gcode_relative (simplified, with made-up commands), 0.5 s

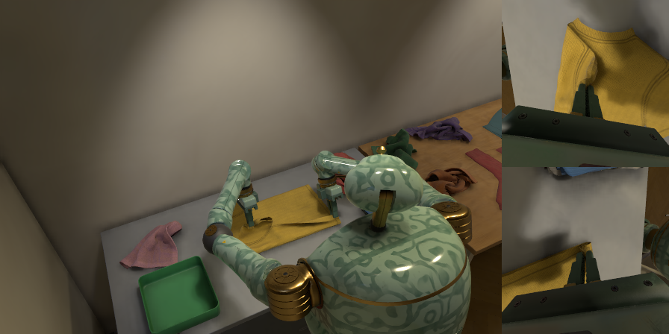R 487 -159 40, -46 0 -89, -89 -1 46, 5. L 558 159 75, -32 -1 -95, 95 1 -32, 3. Base. Camera -352 481 1152, 72 -27 -64, -39 -92 -6

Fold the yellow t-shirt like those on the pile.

T1 G91 G1 X4.3 Y-0.2 Z-9.3 A-0.1 B3.9 C0.0 S6.8
T2 G91 G1 X12.1 Y0.5 Z-34.9 A0.0 B2.9 C0.0 S2.6
